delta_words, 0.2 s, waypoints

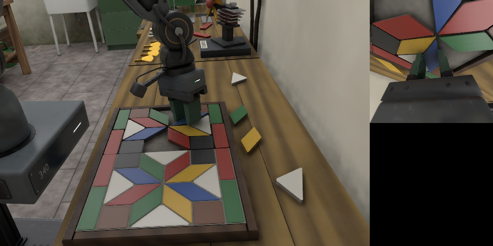R -16 341 624, 10 99 -9, -71 13 69, 30. Camera 365, -3 50 87, 100 6 0

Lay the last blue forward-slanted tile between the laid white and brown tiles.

R tipaway 0 open 3
